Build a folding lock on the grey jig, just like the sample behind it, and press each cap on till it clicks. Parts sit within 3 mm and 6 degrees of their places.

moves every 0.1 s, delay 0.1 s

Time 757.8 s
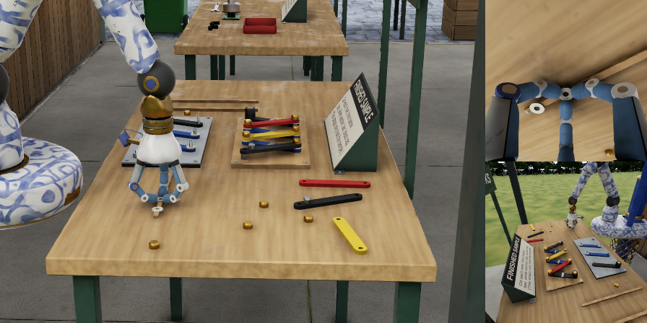C519 R458650629501600500589499545016t500484632i514508632m487508632e411521637

hold
hold
hold
R500492501
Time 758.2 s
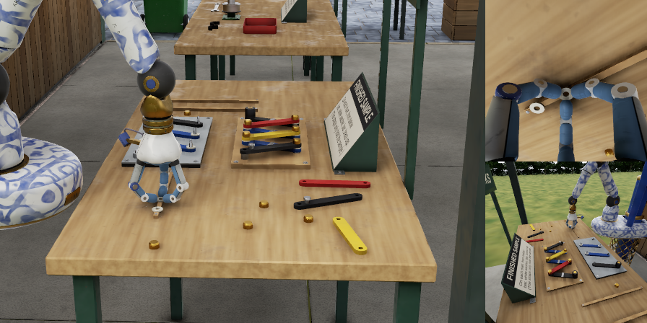C519 R458650629501600500589499545016t500484632i514508632m486508632e411521637

R500483504500499500500
R498480514500497500500
R497481527500495500500
R495483539500494500500
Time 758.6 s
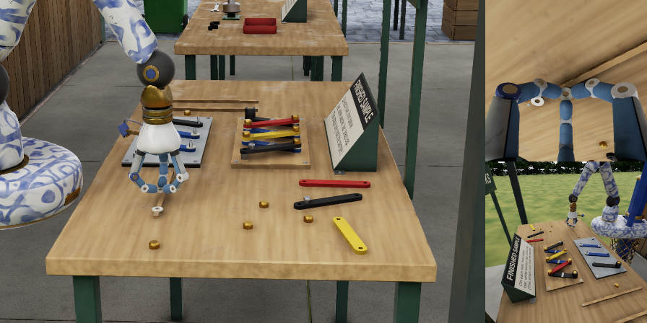C519 R457644634501600500588499548016t500484632i514508632m486508632e405517640

R494486547500493501500
R494489551500492501500
R494491552500491500500
R493493553500490500500
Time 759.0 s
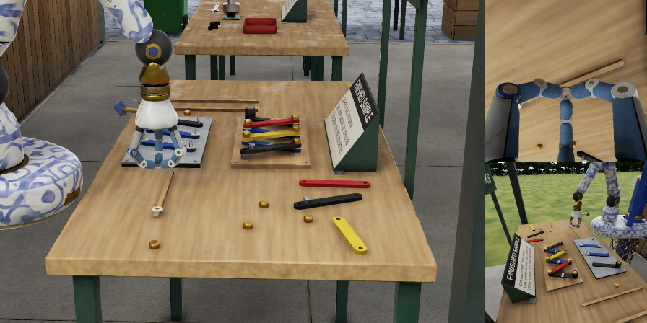C519 R454638654501600499582499557016t500484632i514508632m486508632e399515647

R493494553501490500500
R494495553501490501500
R494496553501490501500
R493497553501490500500
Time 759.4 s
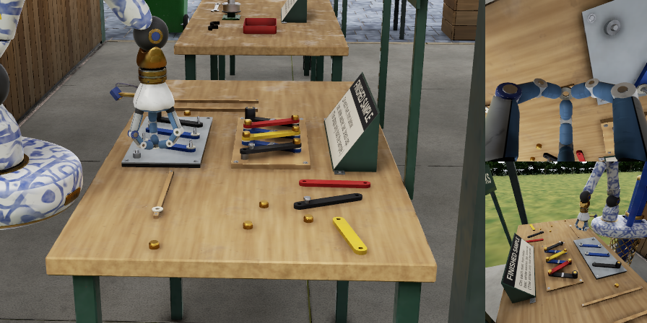C519 R450635677501600499572500569016t500484632i514508632m486508632e398515653

R493498553501489500500
R493499553501489500500
R494499553501490500500
R494500553501490500500
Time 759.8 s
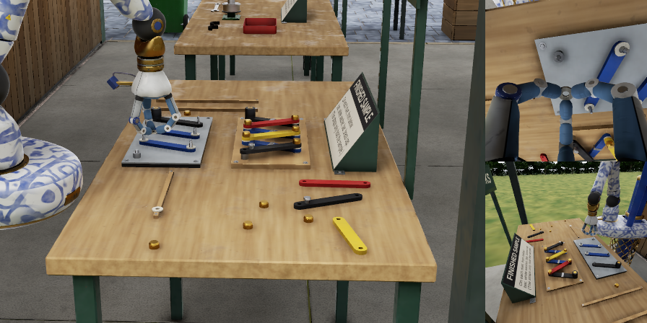C519 R447635698501600500562500578016t500484632i514508632m486508632e400517659

R494501553501490500500
R493502552500491500500
R493503551501492500500
R494504546501493500500i495497497m504498498
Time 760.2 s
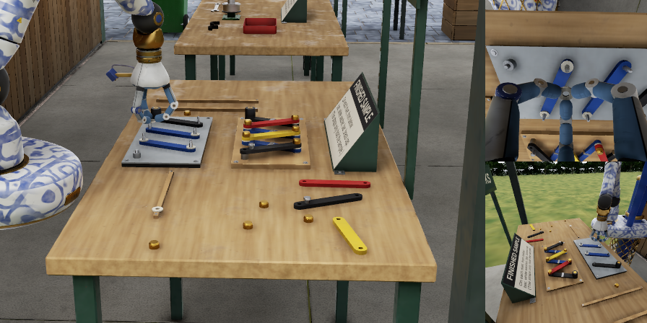C519 R442635723500600500549500587016t500484632i514508632m486508632e405524673

R496505539501494500500
R496507532501495499500
R496508525501496499500
R498508517
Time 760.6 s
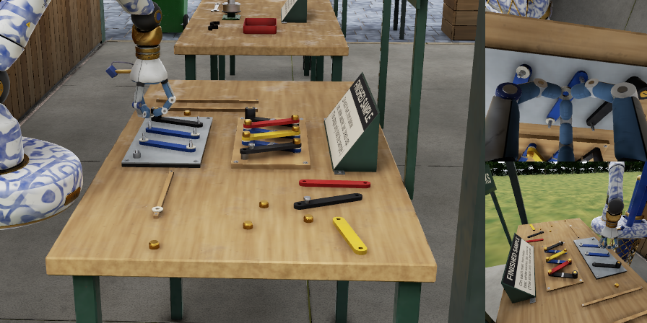C519 R440637738500600500542500591016t500484633i514508632m486508632e407528680

R499507509501498500500
R500504504
R500502501500500500500
hold
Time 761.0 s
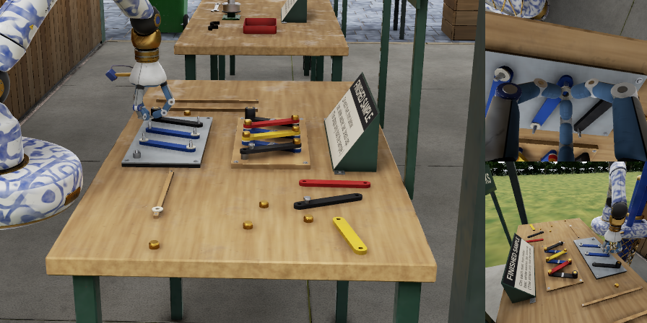C519 R439640743501600501539499592016t500484633i514508632m486508632e408532683

hold
R500501499
R499502499
R499503499
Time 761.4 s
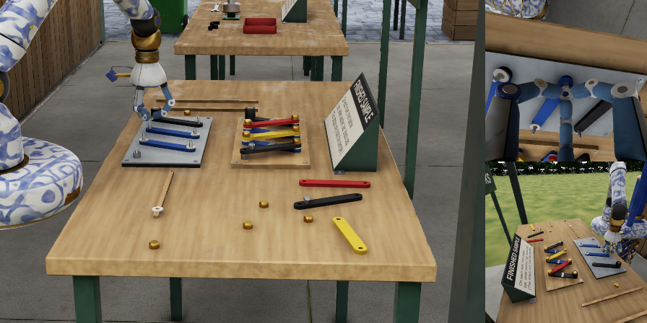C519 R439641743501600501540499592016t500484633i514508632m486508632e408532683

R500503500
R500505500
R500506500501500500500
R500507500
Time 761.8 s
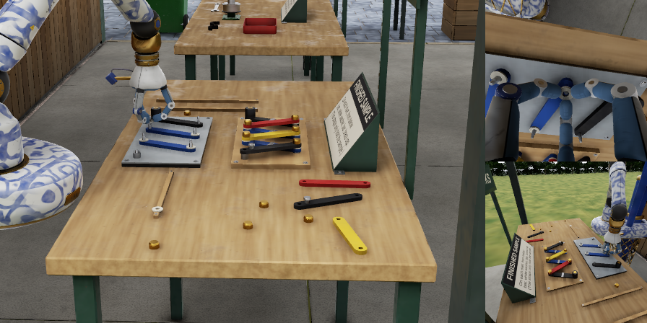C519 R439643743501600501540499592016t500484633i514508632m486508632e409532684

R500507499
R500508499
R500507500
R500504500
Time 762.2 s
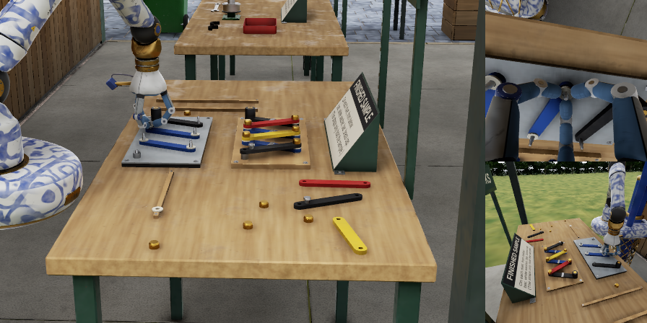C519 R439646743500600501540498592016t500484633i514508632m486508632e409533685

hold
hold
Ri496498498m503499499
Rt500501499i499499499m501499499
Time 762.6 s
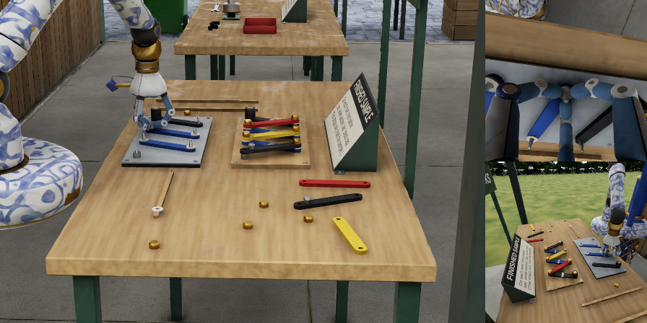C519 R439647743501600502540498592016t500484633i514508632m486508632e410534685

Rt500499500i501500500m499500500
Rt500498500i501501500m499501500
Rt500497500i502501500m498501500
Rt500494500i505503500m495503500
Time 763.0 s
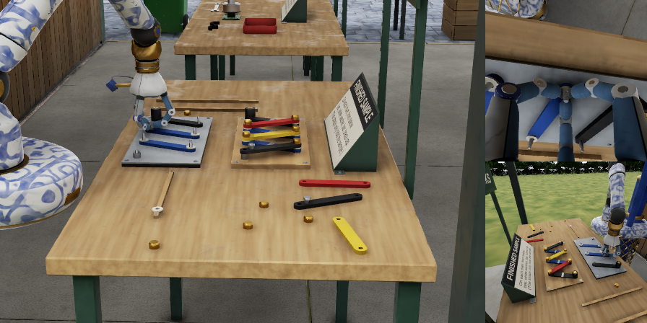C519 R439646743501600502540498592018t500482633i515509632m486508632e410534685

Rt500493500i507504500m493504500
Rt500494500
hold
hold
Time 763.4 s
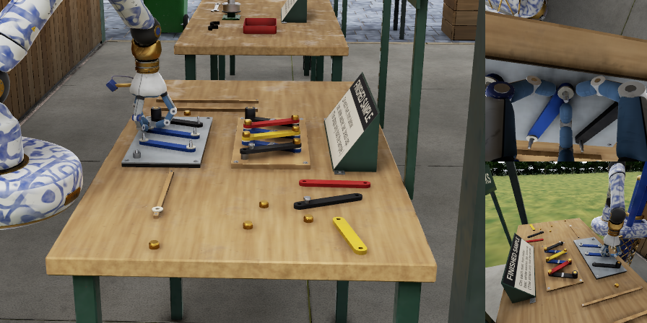C519 R439646743501600502540498592033t500475633i521512632m479512632e410534685

hold
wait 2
R500491500
R500482498
R501479487500499500500
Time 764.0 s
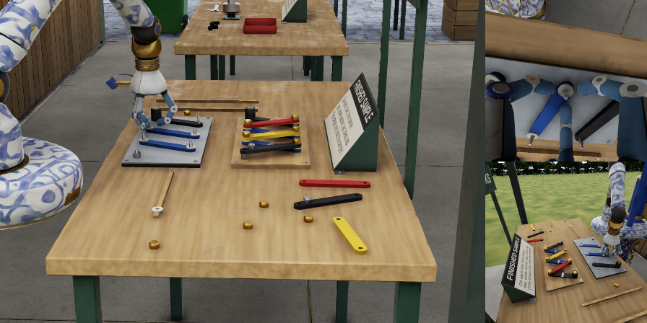C519 R439644743501600502540498592034t500475633i522512632m479512632e409533685

R502481474500498500500
R504485460499498500500
R505489451499497500500
R505492448500496501500
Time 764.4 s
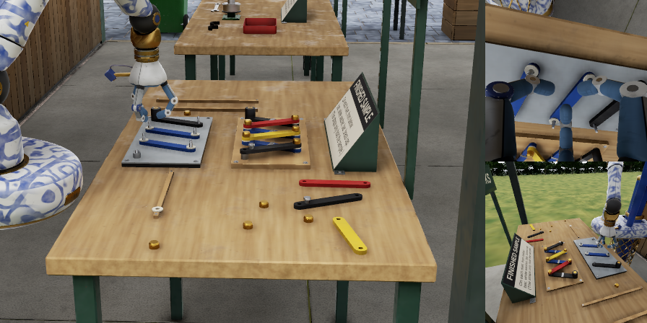C519 R441637730501600501537498593034t500475633i522512632m479512632e407526676

R505494447500496501500
R506496446499497500500
R506497446499496500500
R506497446499496500500
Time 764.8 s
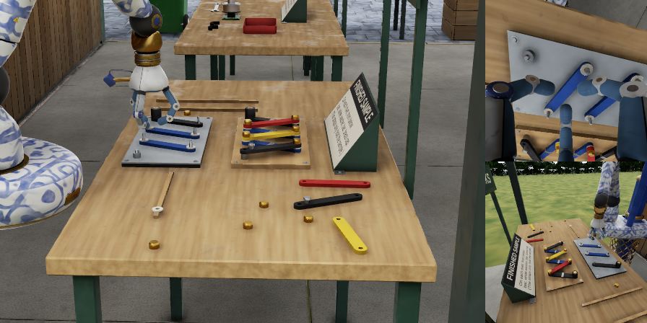C519 R445634704501600502531498595034t500475633i522512632m479512632e402518659

R505498446499496501500
R505498447499496501500
R506499447499496500500
R505500446499496500500
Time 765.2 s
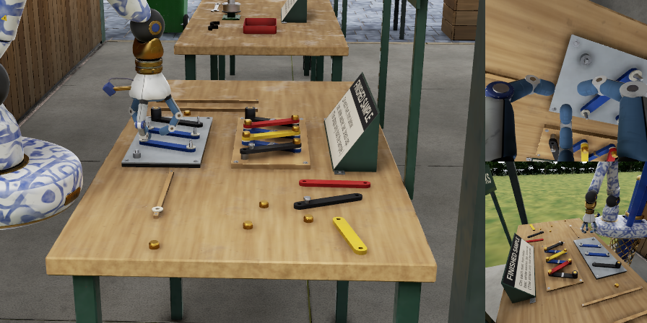C519 R448634681501600501525499597034t500475633i522512632m479512632e398515650

R505500446499496500500
R506501447499496500500
R506501447499496500500
R505502447499496500500e499500489
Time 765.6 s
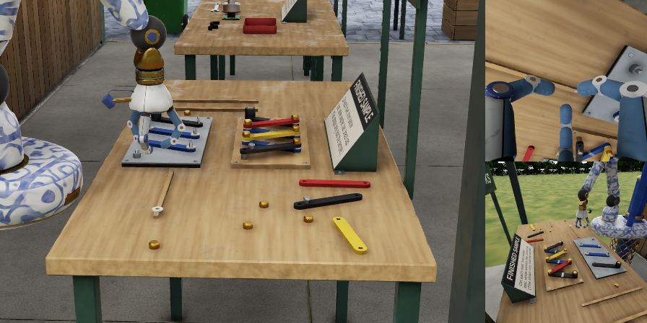C519 R451634657501600501519499598034t500475633i522512632m479512632e396513642

R505503447499496500500
R505504447499496500500
R505505448499496500500
R505505454499497500500
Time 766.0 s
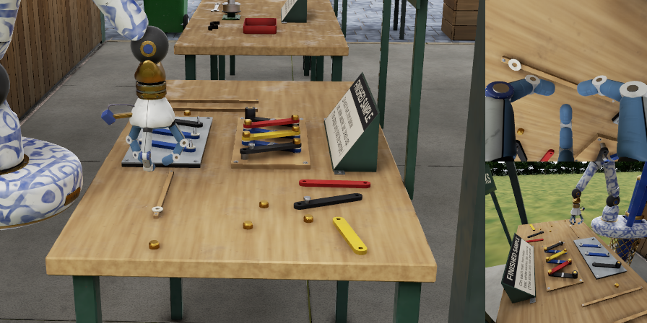C519 R454636635501600501513499599034t500475633i522512632m479512632e398515636

R504506460499498500500
R504507466499498499500
R503508473
R502508482499499500500
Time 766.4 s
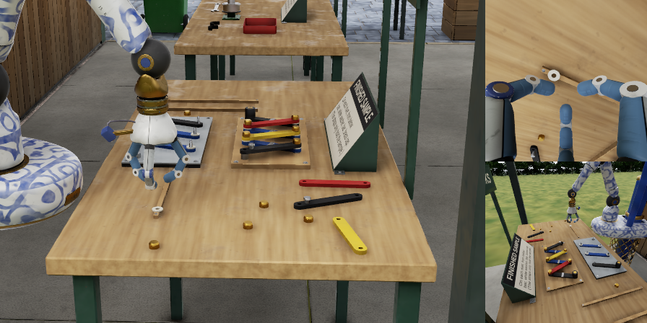C519 R457639619501600500510500599034t500475633i522512632m479512632e402517630

R501508490
R500505496
hold
R500500500
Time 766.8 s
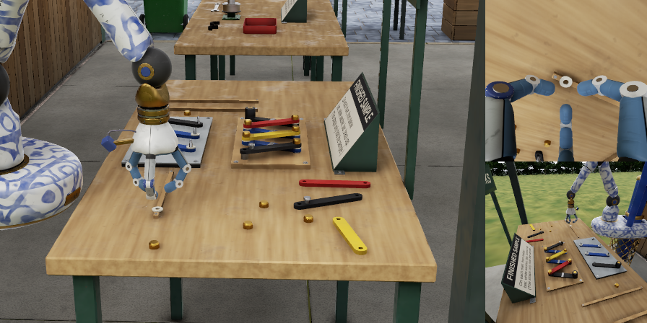C519 R457641617501600500509500600034t500475633i522512632m479512632e404518629

hold
R500501500
R501506500
R501512500501499499500
R501516500
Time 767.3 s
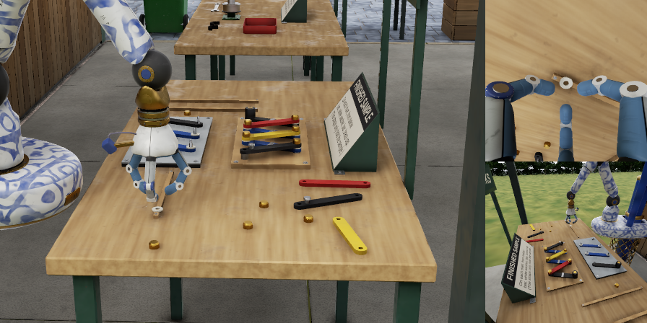C519 R457643617501600499509500600034t500475633i522512632m479512632e405518628

R500516500500500500500
R500513500
R500509500
R500504500
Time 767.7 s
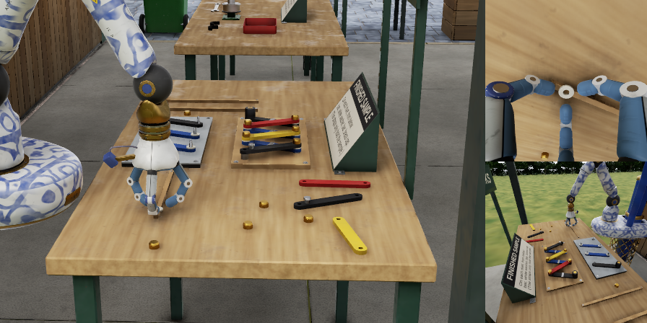C519 R457650617501600500509500600034t500475633i522512632m479512632e410522626

hold
hold
Rt500506500i496498500m504498500
hold
Rm504498500
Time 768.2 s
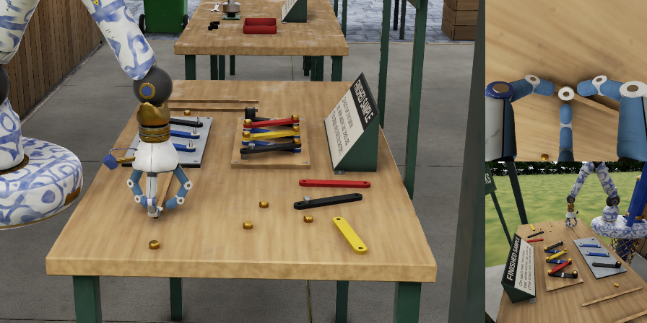C519 R457650617501600500509500600030t500477632i520512632m480511632e410522626

Rt500503500i496498500m504498500
Rt500503500i496498500m504498500
Rt500503500i496498500m504498500
Rt500503500i496498500m504498500
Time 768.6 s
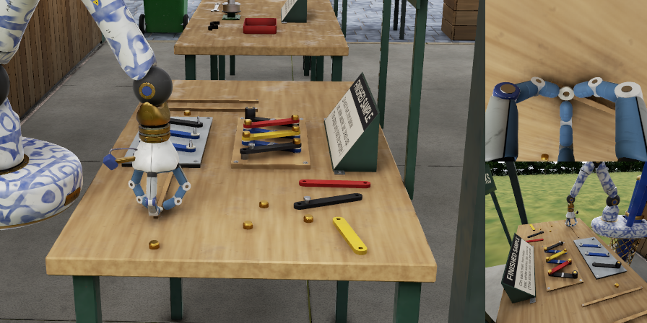C519 R457650617501600500509500600021t500482632i516510632m484509632e410522626

Rt500504500i496497500m504498500
Rt500504500i499499500m502499500
R500501500t500501499i498498498m502499498
Rt500502497i496497496m505497496
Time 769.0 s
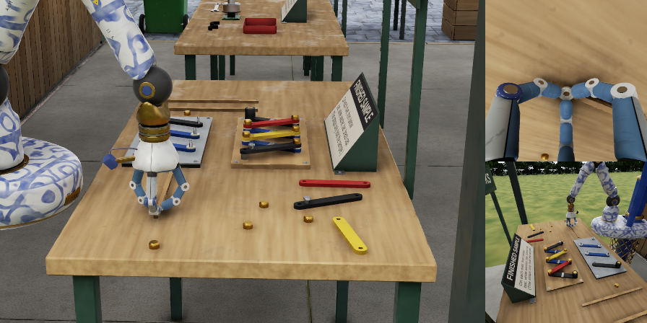C519 R457650617501600500509500600016t500484633i514508633m486508633e410522626

Ri495497496
Rt500502498i495498497
Rm504498498
hold
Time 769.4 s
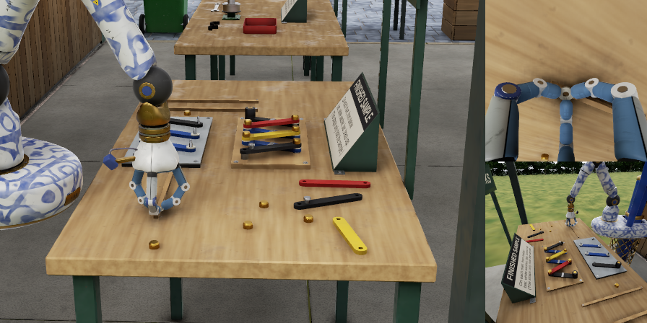C519 R458650617501600500509500600016t500484632i514508632m487508632e410522626

hold
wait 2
R500492501
R500484504
R502480515500501500500
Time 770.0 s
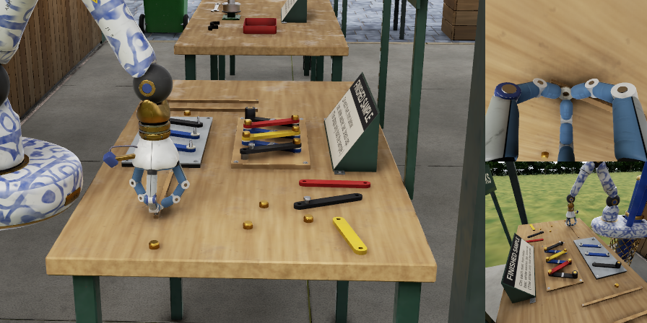C519 R458648617501600500509500600016t500484632i513508632m487508632e409521627

R504482527500503500500
R505485539500503500500
R506487547500503500500
R506489551501504500500
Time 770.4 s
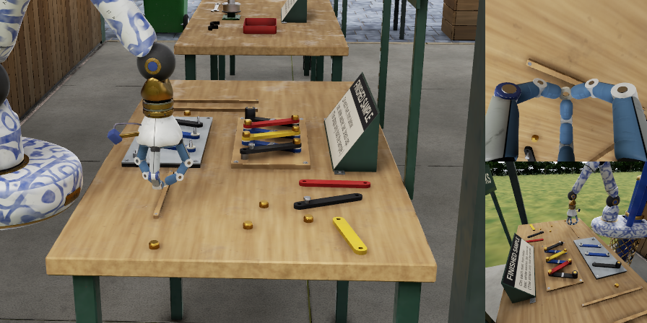C519 R459640633501600500513500599016t500484632i513508632m487508632e404517635

R507491552501505500500
R507493552501505501500i497498498m504497497
R507494553500504500500
R507495553500504500500
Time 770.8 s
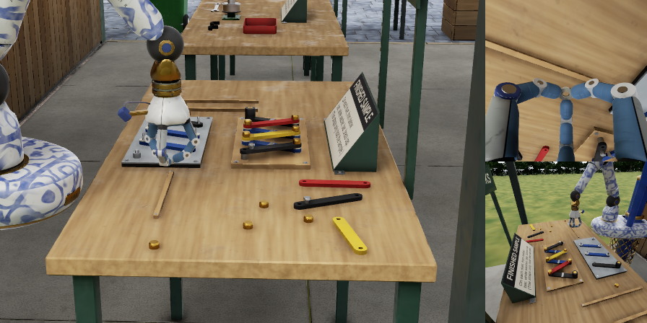C519 R461637653501600500520500598016t500484632i513508632m487508632e404517641

R507496553501505500500
R507496553501505500500
R507497553501505500500
R507497553501505500500
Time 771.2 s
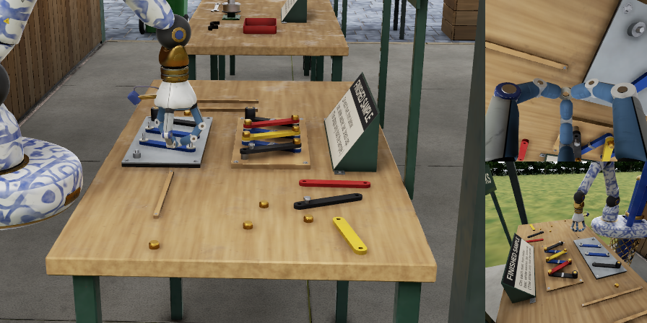C519 R463635680501600500527500596016t500484632i514508632m487508632e407519652

R507498552501506500500e509509526
R507498553501505500500e509511527
R507499553500505499500
R507500552500505499500m503496497
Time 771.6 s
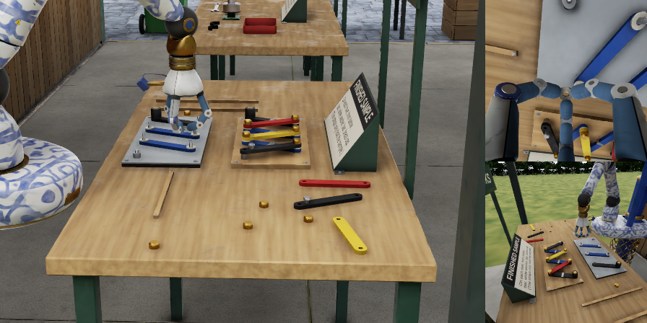C519 R465634700500600500534499594016t500484632i514508632m487508632e410523661

R507500553501505500500
R507500553501505500500
R507501553501505499500
R507503552501504499500
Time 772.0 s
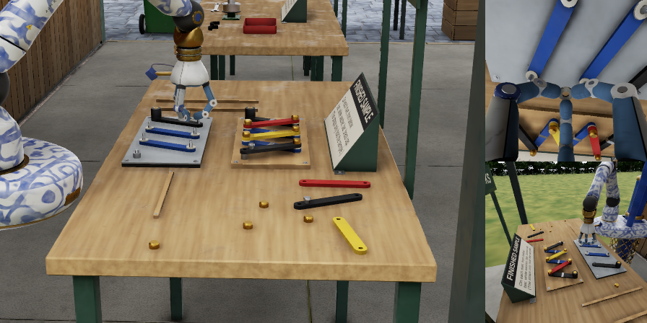C519 R467634726500600500542500591016t500483632i513508632m487508632e416533676

R507504550501504499500
R506504545501503500500
R505505540501503500500
R504506533
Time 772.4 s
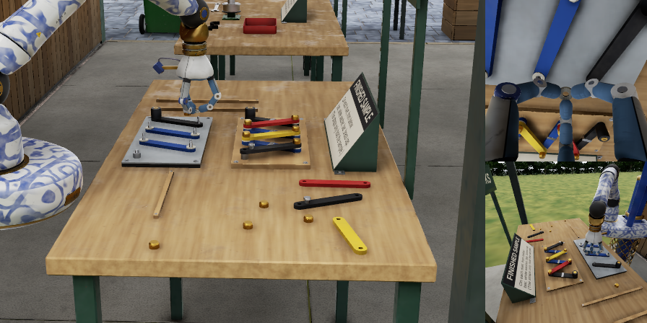C519 R468636744500600501546500589016t500483632i513508632m487508632e418542685

R503507525501501499500
R502507516501501499500
R502507510
hold
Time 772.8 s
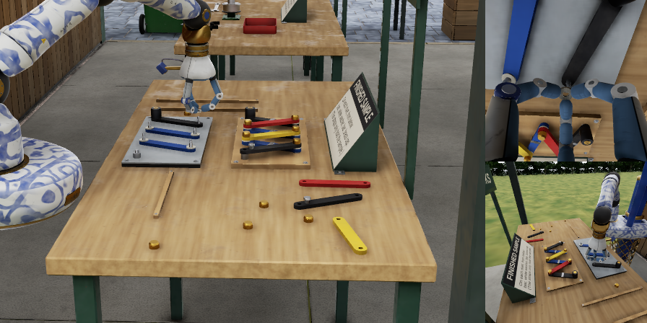C519 R469639754500600501548499588016t500483632i513508632m487508632e420551693

R500501501
hold
hold
R501503500
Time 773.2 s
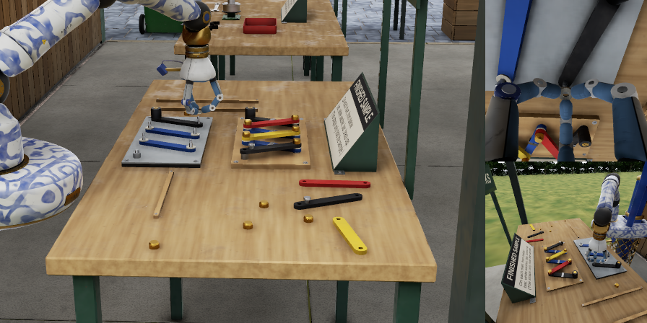C519 R469639755501600501548498588016t500483632i513508632m487508632e420552694

R501505500
R500505500499501500500
R500504500
R500505500500500500500
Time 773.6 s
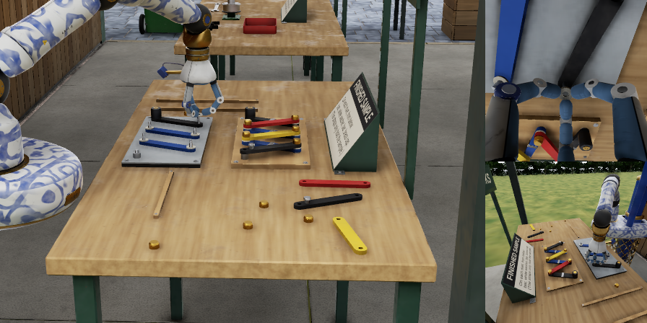C519 R470641755501600501549499587016t500483632i513508632m487508632e420553694

R500506500
R499507499
R500507500
R500507500
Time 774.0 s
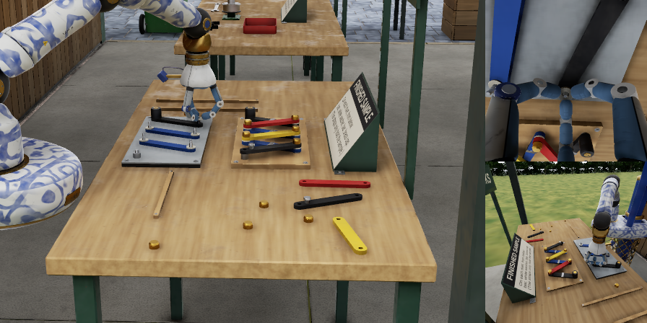C519 R469644755501600501549499587016t500483632i513508632m487508632e421554695

R500507500
hold
R500501500
hold
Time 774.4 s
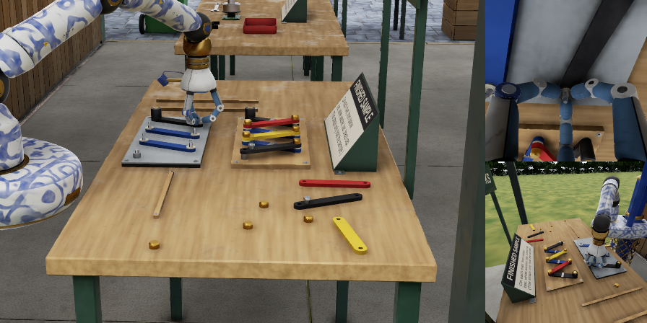C519 R470647755501600501549499587016t500483632i513508632m487507632e421555695

hold
Rt500502499i498498499m502497498
Rt500501500i499499500m501499500
Rt500499500i501500500m499500500
Rt500498500i501501500m499501500
Rt500497500i502502500m498502500
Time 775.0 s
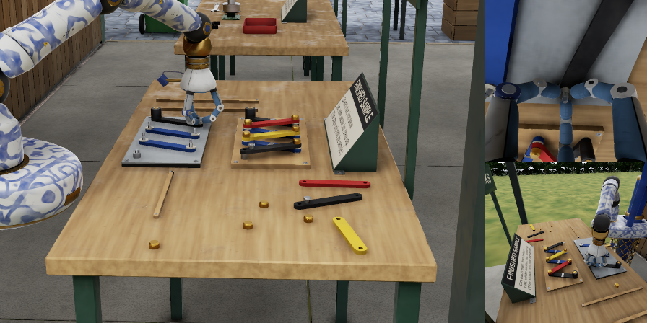C519 R470647755501600501549499587016t500483632i514508632m487507632e421555695

Rt500494500i506503500m494504500
Rt500494500i507504500m493504500
Rt500495500
hold
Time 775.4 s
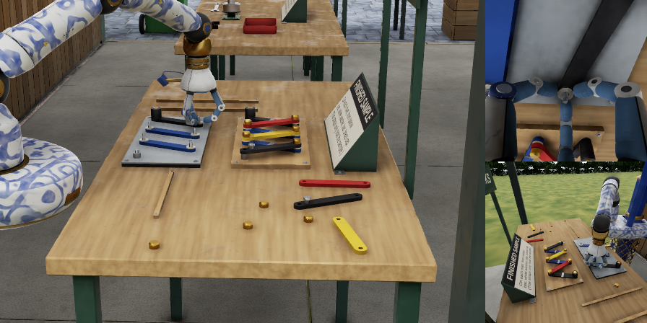C519 R470647755501600501549499587029t500477632i519511632m481511632e421555695

Ri502501501m498501501
hold
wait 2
R500491499t500496500i503502500m497502500
R501482498
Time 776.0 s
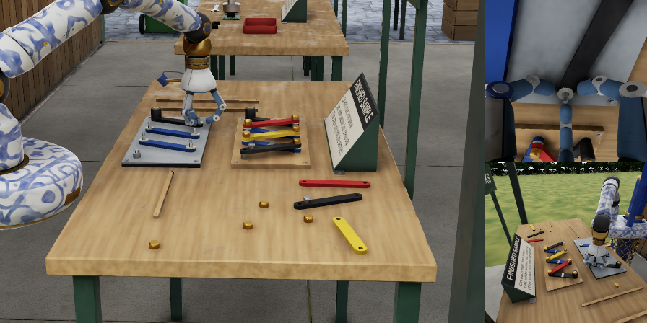C519 R470646755501600501549499587034t500475632i522512633m479512633e421555695

R506479490500499499500m497502500
R514481480501498497500
R521485469502498496500
R526489461502497495500
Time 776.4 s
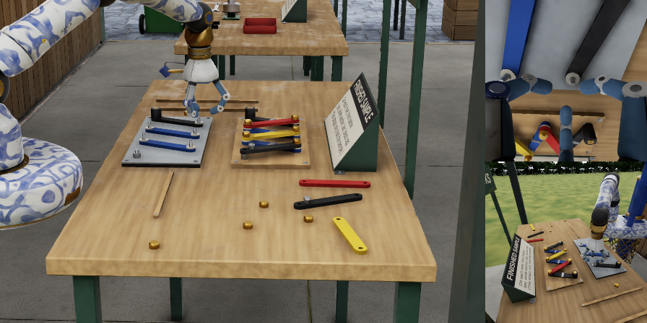C519 R473639750503600502548497588041t500471632i524514633m476514633e421550691

R529492457502496494500
R530494456502496494500
R529495456502496493500
R529496456502496493500
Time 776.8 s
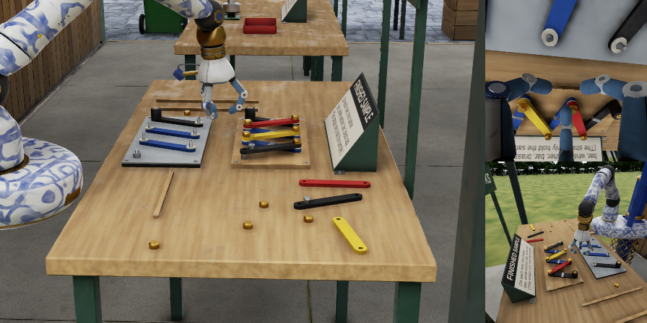C519 R488635731512599506542489590042t500471632i525514633m475514633e424540677

R529497456501496493500
R530498456501496492500
R530498457502496492500
R529499456502496492500
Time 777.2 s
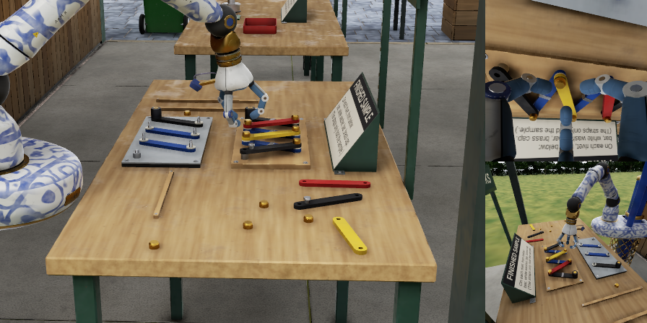C519 R500634715521597510535483592042t500471632i525514633m475514633e425538669

R529500456502496491500
R529499457502496491500
R529500456501496491500
R530501456501496491500
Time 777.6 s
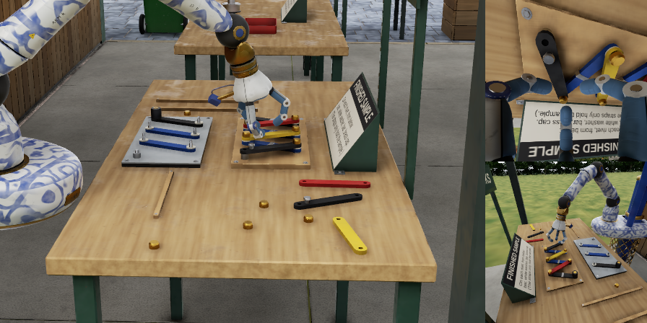C519 R515633694534593515526475593042t500471632i525514633m475514633e430537654

R530501457501496491500
R529501457501496492500
R529501457501496492500
R529503456501496491500
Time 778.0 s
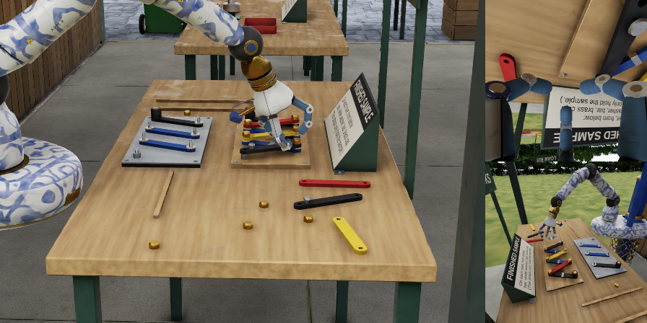C519 R529634676544588519517472594042t500471632i525514633m475514633e434541641

R530503456501497491500
R530503457501497492500
R529505458501497492500
R528506459501497492500
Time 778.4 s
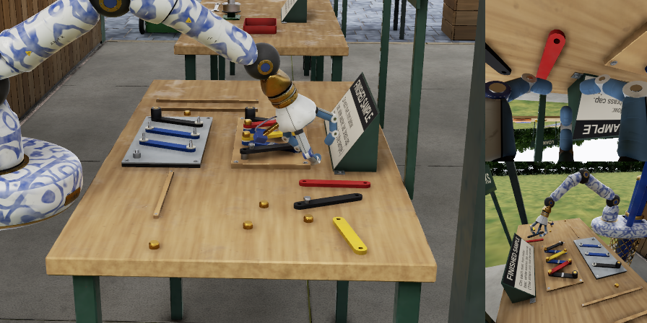C519 R542635660552583522509469595042t500471632i525514633m475514633e438548630

R525506463501498493500
R522506467500498494500
R518507473500498495500
R515508479
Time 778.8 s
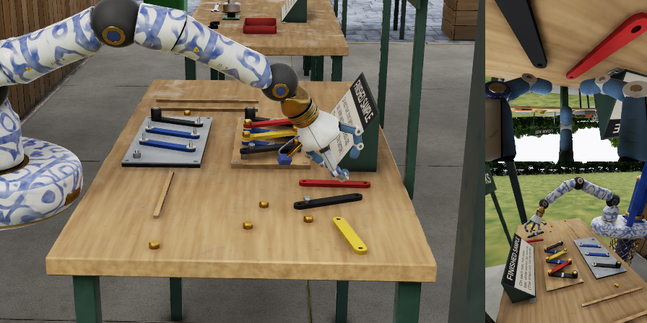C519 R554637643559577525502467595042t500471632i525514633m475514633e442562616

R510508486500500497500
R506508492
R502505496500500499500
hold
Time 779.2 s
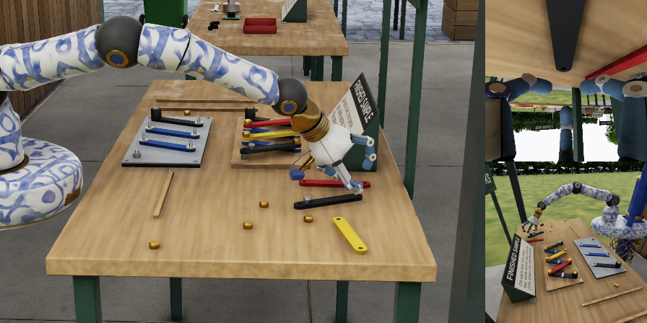C519 R559641637561575526500467594042t500471632i525514633m475514633e444568615

hold
hold
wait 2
R500504502500499500500
R499510503
